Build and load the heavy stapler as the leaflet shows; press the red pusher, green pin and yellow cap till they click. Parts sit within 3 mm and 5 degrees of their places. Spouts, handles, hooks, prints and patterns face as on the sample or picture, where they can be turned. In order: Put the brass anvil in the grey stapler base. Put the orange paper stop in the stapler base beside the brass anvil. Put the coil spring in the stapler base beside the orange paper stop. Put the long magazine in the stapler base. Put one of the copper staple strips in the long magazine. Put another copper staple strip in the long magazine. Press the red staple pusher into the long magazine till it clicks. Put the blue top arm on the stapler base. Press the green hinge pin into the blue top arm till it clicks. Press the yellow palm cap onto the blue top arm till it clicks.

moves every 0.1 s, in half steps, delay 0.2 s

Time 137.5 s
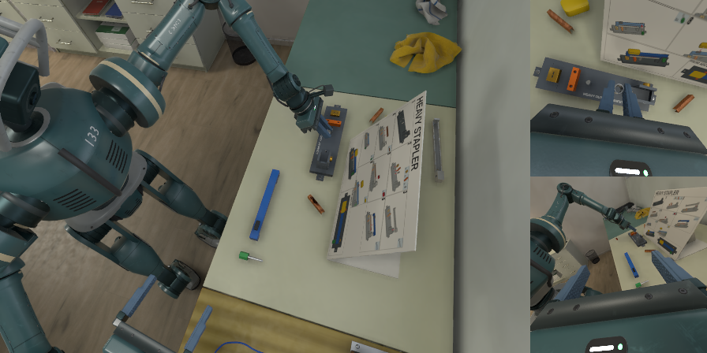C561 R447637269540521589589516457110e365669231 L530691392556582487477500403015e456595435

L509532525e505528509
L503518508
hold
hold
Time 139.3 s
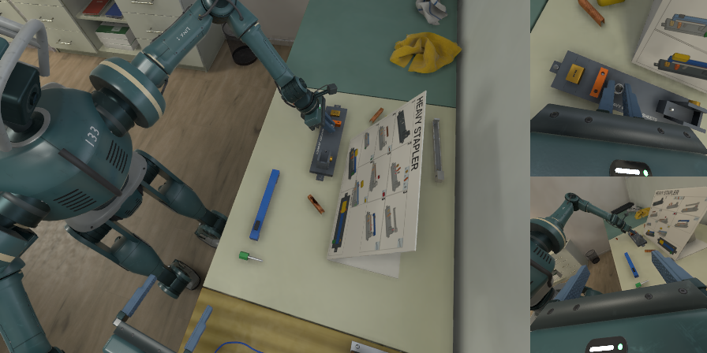C561 R447638269540521589589516457110e365669231 L535703405557582494488502401015e458607439

L500508500
L500506500
hold
hold
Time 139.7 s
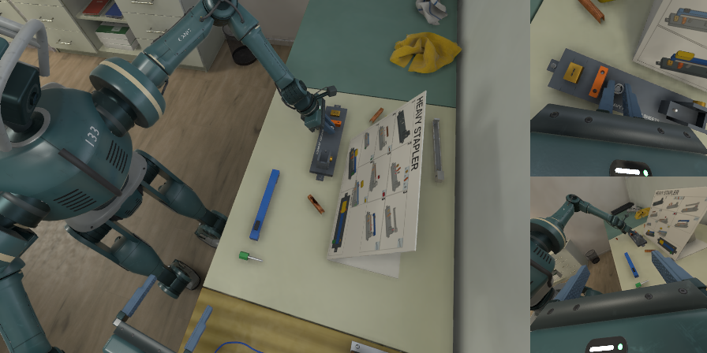C561 R447638269540521589589516457110e365669231 L535705405557582494488502401015e458609439

L500500500
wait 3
L500500500500500500510
L500500500500500500509
hold
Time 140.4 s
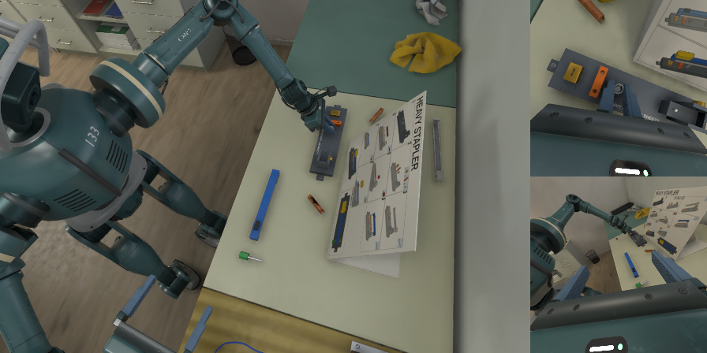C561 R447638269540521589589516457110e365669231 L535705405557582494488502401015e458609439

hold
hold
hold
L500488500
L497474501
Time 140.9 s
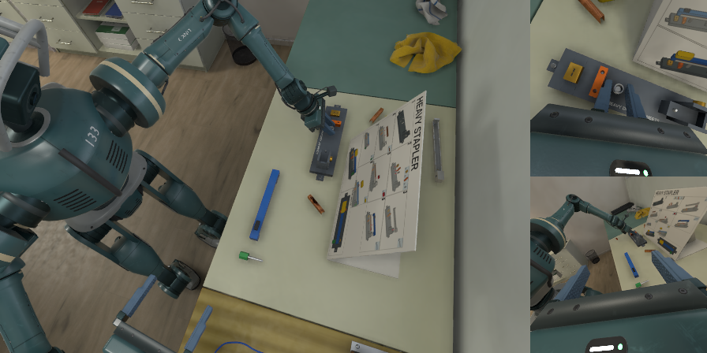C561 R447638269540521589589516457110e365669231 L535705405557582494488502401024e458609439

L488452508500504500500e484450496
L476440522499508502500e473424493
L456442544499512502500e457412493
L437458565499516502500
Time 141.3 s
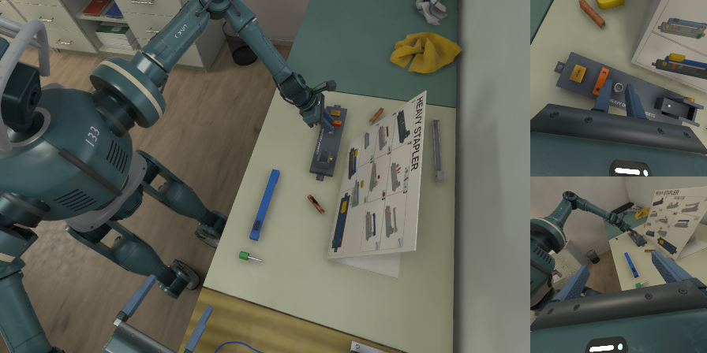C561 R447638269540521589589516457110e365669231 L534698406557582493486502401024e457604439

L425474577501516503500
L423482581501516503500
L422488580501514503500
L422490578501514503500e463462496
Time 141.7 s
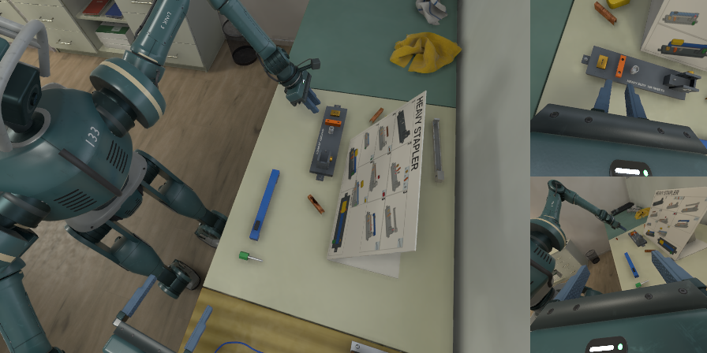C561 R447638269540521589589516457110e365669231 L523690417555582488477501403024e447587439

L422494578501514503500e465472501
L422496578500512504500e471480503
L426498573499510502500e474486505
L436498567499506502500e479490504
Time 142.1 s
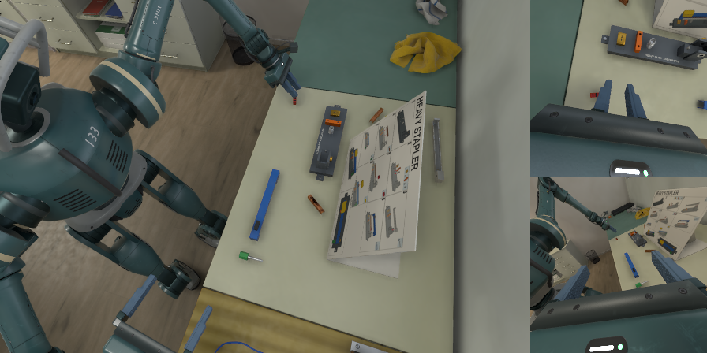C561 R447638269540521589589516457110e365669231 L505687436552583482466501406024e438579438

L454498548501504503500e486496503
L472498532e490496502
L487500516e496498500
hold
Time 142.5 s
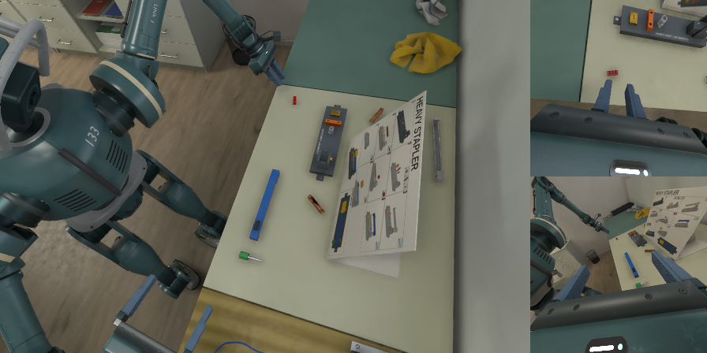C561 R447638269540521589589516457110e365669231 L494687448550584479462500407024e433576439

L500500500
hold
hold
B499502498
B498504494
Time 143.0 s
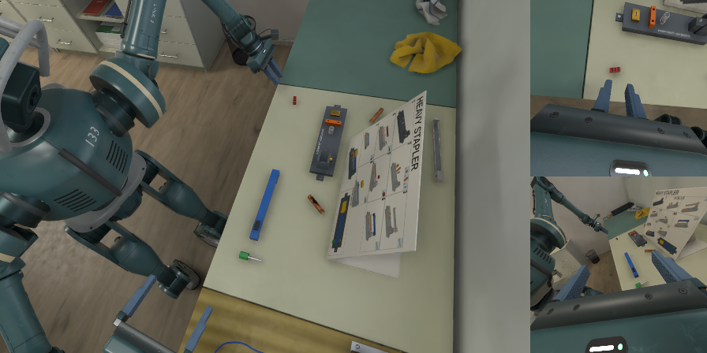C561 R447638269540521589589516457110e365669231 L492687450550584479462500408024e432576439

B496508490
B494511486
B492515482
B490517478
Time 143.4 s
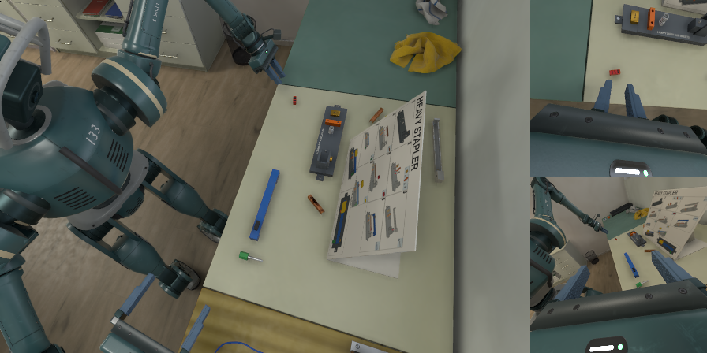C561 R445638269541521589588516455110e363669233 L494687449550584478460500408024e434576440

B489520474
B487523470
B486526466
B485529464
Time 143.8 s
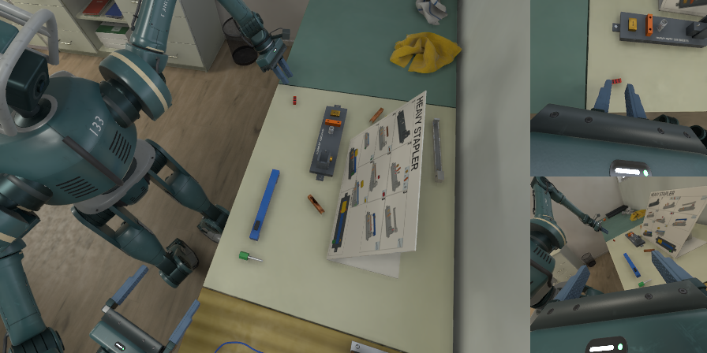C561 R441638272546521586585516450110e357669241 L500687449548584476455500411024e440576443

B484531461
B483533458
B482535455
B481537453
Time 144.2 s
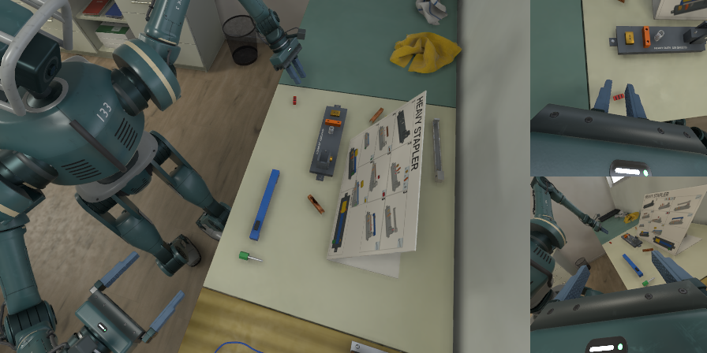C561 R433638278556521580579516440110e347669255 L513687447545584470445500417024e451576448

B480539451
B480540450
B479541449
B479542447
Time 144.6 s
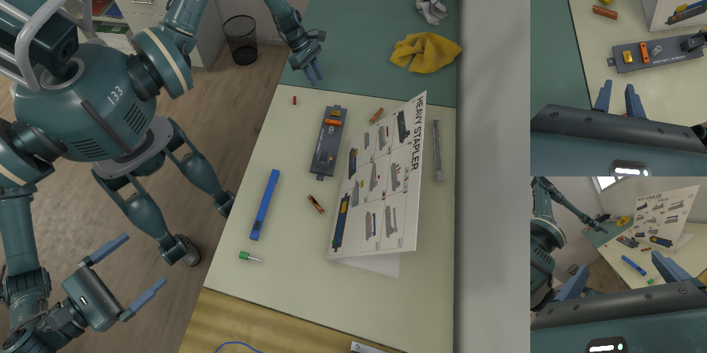C561 R425638286567521571570516430110e337669275 L527687442540584464434500425024e466576452

B479542447
B479541447
B479541447
B479542447
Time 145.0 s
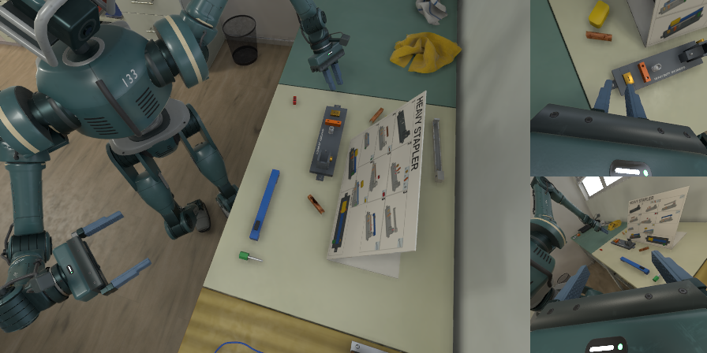C561 R418638297577521560558516420110e328669299 L543687435534584458423500436024e483576454

B479541449
B479540449
B480539450
B481538452
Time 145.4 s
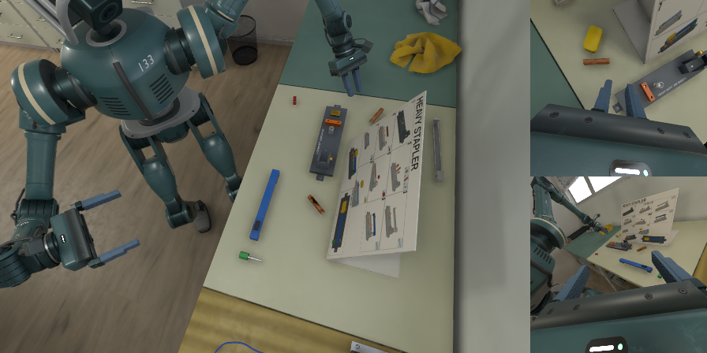C561 R412638306584521549547516413110e324669324 L555687427529584454415500447024e500576453

B482536455
B483534457
B483532459
B484529463
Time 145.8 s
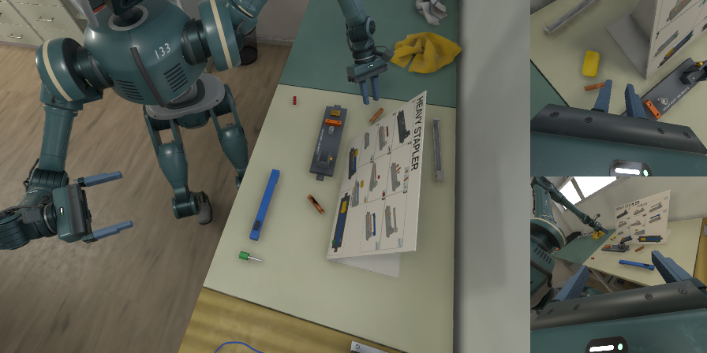C561 R408638317590521537534516407110e323669347 L566687417522584451409500459024e516576450

B485527466
B487524469
B489521473
B491518476
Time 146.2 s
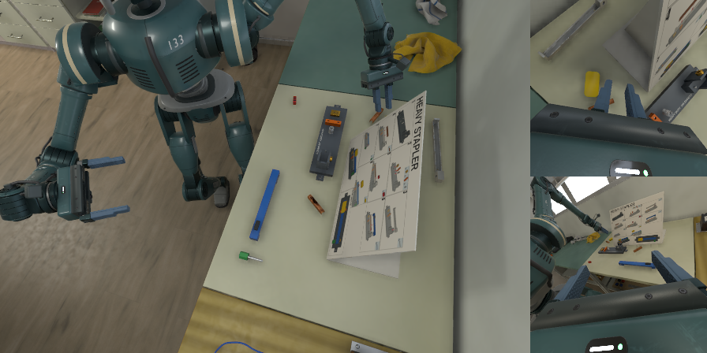C561 R406638328594521526523516404110e325669366 L575687407516584448404500471024e528576447

B492515480
B493512484
B495509489
B497506493
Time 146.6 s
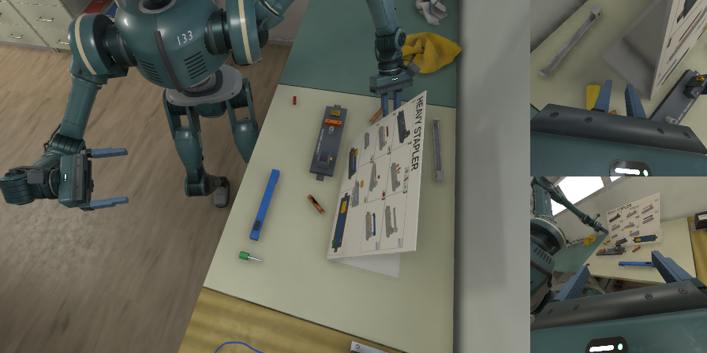C561 R405638333596521519516516403110e327669377 L579687400512584447403500478024e535576443

hold
hold
hold
L512502498500500500528
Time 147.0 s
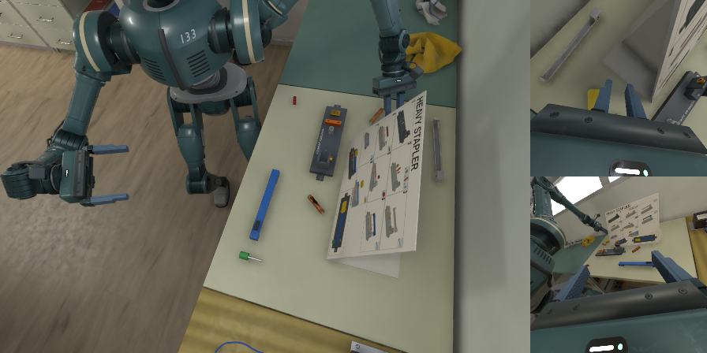C561 R405638334596521518515516402110e328669381 L580687399511584447402500479024e538576442

L529506497500502500500
L552510495501510498500
L570514492502518496500
L586516486502526494500
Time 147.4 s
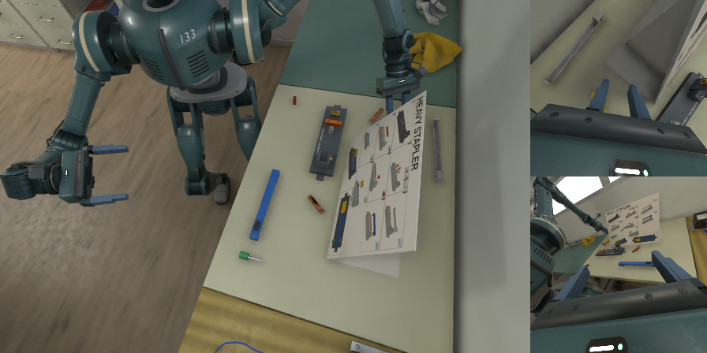C561 R405638334596521518515516402110e328669381 L584687398511584447402500481038e539577441

L592520475502532494500
L587524462503534497500
L574528453504534500500e541600463
L551534445504528502500e532598459
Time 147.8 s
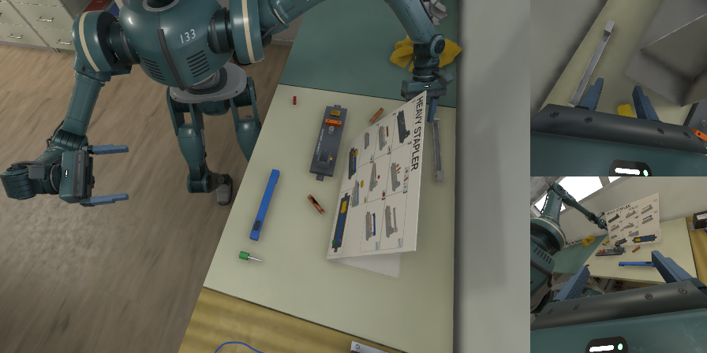C561 R405638334596521518515516402110e328669381 L599690395504585447400503498052e547589433

L528540442501522503500e523592466
L513536453498512504500e514572477
L507528473499506502500e504546484
L502516486
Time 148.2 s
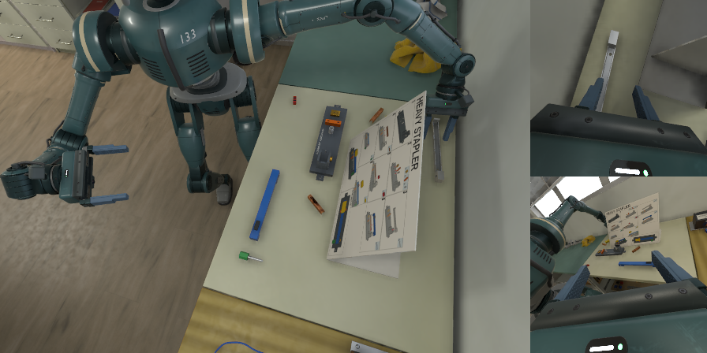C561 R405638334596521518515516402110e328669381 L610699383490586450402500520052e554609426

L500506494
hold
hold
hold
hold
